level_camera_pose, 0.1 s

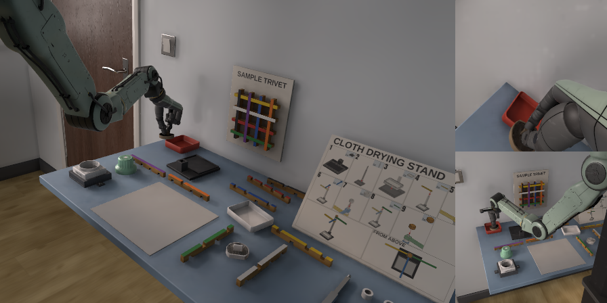R -197 521 1347, -1 100 -1, 63 1 78, 0, tips 19 47 148, 22 66 150, 8 53 77, -13 51 68. Base. Camera 1421, 4 40 91, 100 -9 0
R451630587499600499563501578000t500500500i500500500m500500500r500500500 B500500500

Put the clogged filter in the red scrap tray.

R451630586499600500563501578000t501508498i501492497
